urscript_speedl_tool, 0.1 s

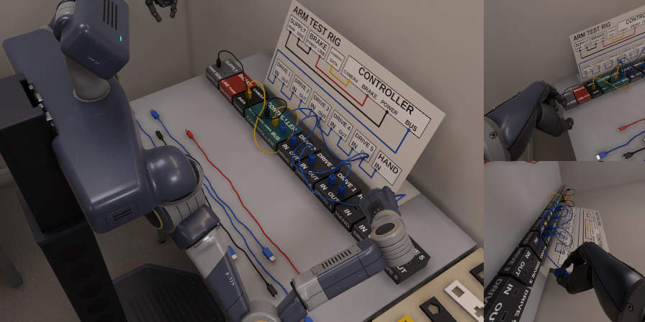R 343 959 695, 56 73 40, -46 -12 88, 2, tips 16 35 124, 16 59 125, 7 45 63, -10 43 56, -22 42 51. L -220 805 1293, 18 94 -29, -84 0 -54, 15, tips 15 -26 124, 15 -68 126, 7 -44 74, -10 -40 66, -21 -39 59. Base. Camera 1117, 0 74 67, 100 0 0

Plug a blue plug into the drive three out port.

speedl(in_tool([0.120, -0.025, 0.152, -0.03, -0.29, -0.23]), a=5) # right
rq_move(255) # right
set_thumb([0.000, 0.000, 0.000]) # right
set_index([0.000, 0.000, 0.000]) # right
set_middle([0.000, 0.000, 0.000]) # right
set_ring([0.000, 0.000, 0.000]) # right
set_little([0.000, 0.000, 0.000]) # right
speedl(in_tool([0.000, 0.000, 0.000, 0.00, 0.00, 0.00]), a=5) # left
rq_move(216) # left
set_thumb([0.000, 0.000, 0.000]) # left
set_index([0.000, 0.000, 0.000]) # left
set_middle([0.000, 0.000, 0.000]) # left
set_ring([0.000, 0.000, 0.000]) # left
set_little([0.000, 0.000, 0.000]) # left
set_base([0.000, 0.000, 0.00])
